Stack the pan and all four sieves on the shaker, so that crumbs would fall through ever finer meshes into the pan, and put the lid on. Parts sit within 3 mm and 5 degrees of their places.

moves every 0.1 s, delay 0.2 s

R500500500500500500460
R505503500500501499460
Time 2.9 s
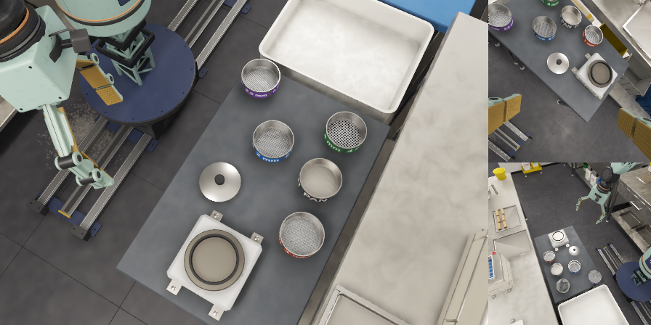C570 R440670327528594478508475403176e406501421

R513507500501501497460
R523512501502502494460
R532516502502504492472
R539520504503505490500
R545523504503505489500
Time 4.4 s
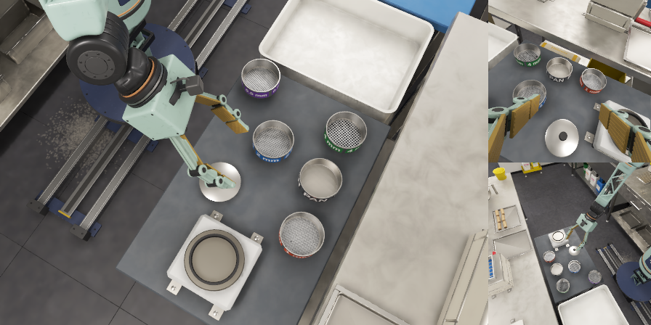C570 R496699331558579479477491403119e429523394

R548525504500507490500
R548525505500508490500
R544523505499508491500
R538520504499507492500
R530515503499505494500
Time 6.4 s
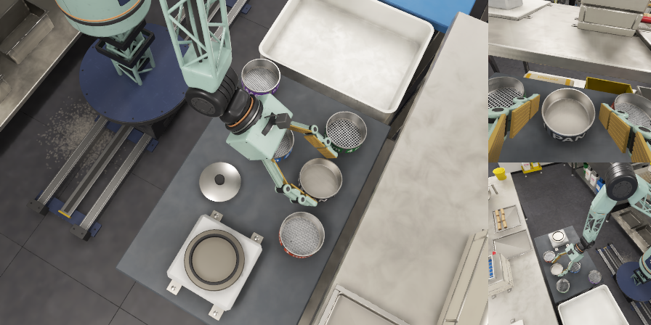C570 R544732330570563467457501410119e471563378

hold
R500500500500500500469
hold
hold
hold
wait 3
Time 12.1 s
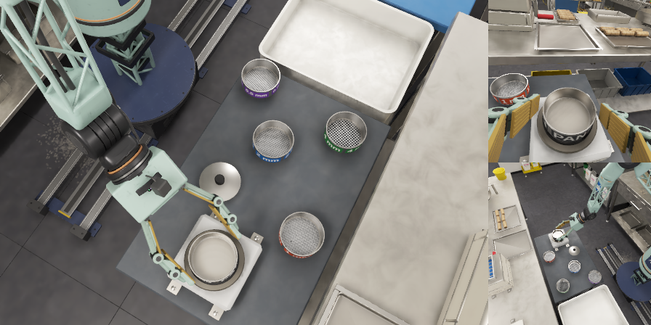C570 R481714284555562444429500430119e426550367

R492487544501495500500
R499494552501492501500
R505500556501490501500
R509504557502488501500
R511506557502486501500
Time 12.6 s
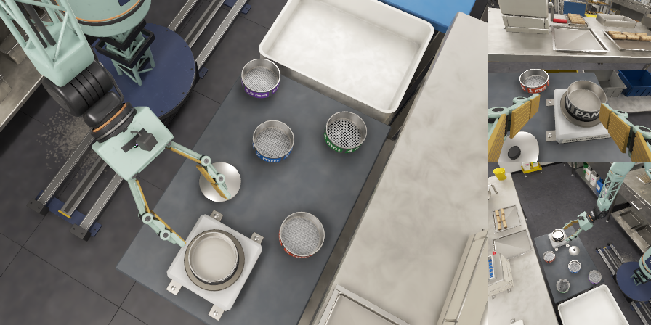C570 R477707305558562447433499426119e422540374

R513508556502485500500
R514510556502485500500
R514510556503484501500
R514509557502483501500
R513509556502483501500
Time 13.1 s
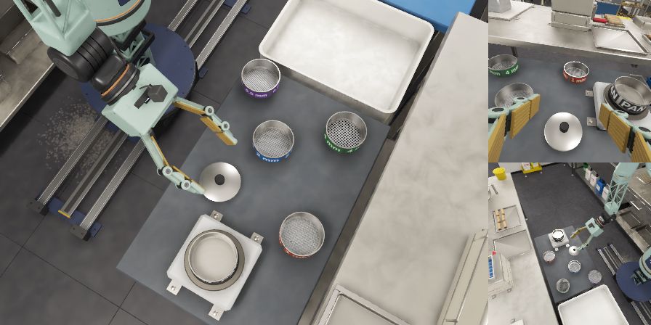C570 R483711334566564462451499413119e424539376

R513510556502483501500
R514509556502482501500
R514509557502482501500
R513509556503483501500
R513509556502483500500
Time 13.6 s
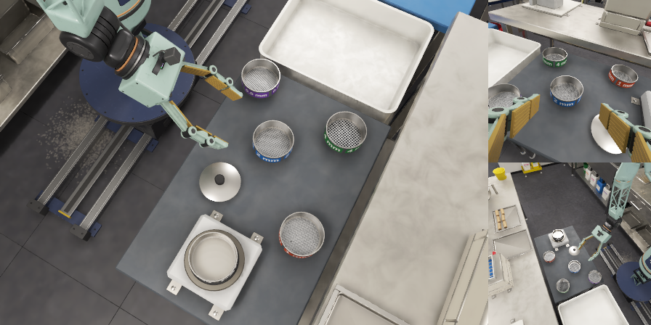C570 R490715363572567482478498403119e429540376

R513509555502483500500
R512509550502485500500
R510507543502487501500
R507505533501490500500
R506504523501493500500
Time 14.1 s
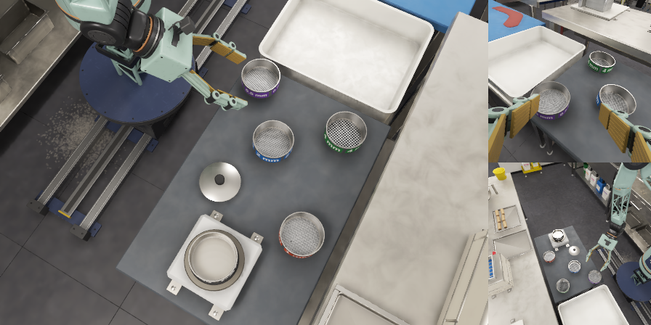C570 R496719388573568500501499400119e439544376

R503503512
hold
hold
R500500500501499500500
hold
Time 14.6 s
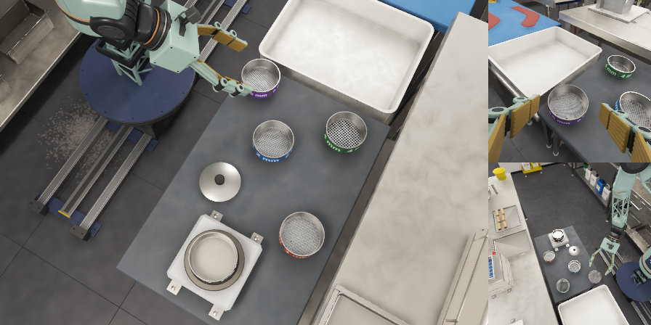C570 R499720398573568507511499401119e444546376

R500500500
R502502500
R509509502
R518517503
R523522503
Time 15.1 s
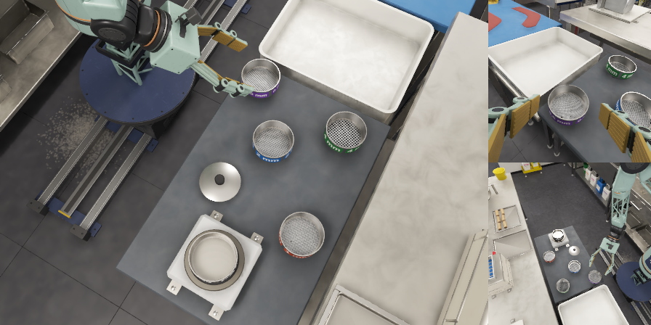C570 R499721398573568509512500401119e444546376

R523522504
R519518503
R514513502
R506506501
hold
